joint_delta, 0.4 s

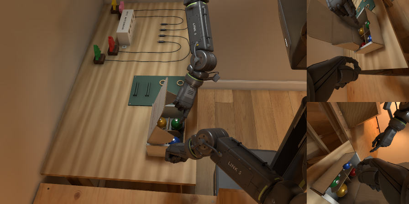R joints 72 20 -125 106 8 -42 38, 404 18 142, 46 -14 -88, 9 99 -11, 0, tips 27 66 79, 24 92 102, 4 34 54, -9 32 49, -19 31 46. L joints 3 56 -45 118 6 -52 6, 405 256 146, 27 45 -85, -68 71 16, 0, tips 28 -66 79, 24 -93 102, 5 -34 53, -9 -32 49, -19 -31 46. Torso joints 933. Base. Camera 344 646 983, 15 -61 -78, -99 -12 -10

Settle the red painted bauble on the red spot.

R513392480363669537452500t500500501i500500500m500500500r500500500l500500500 Lt500500500m500500500r500500500l500500500 B500500500
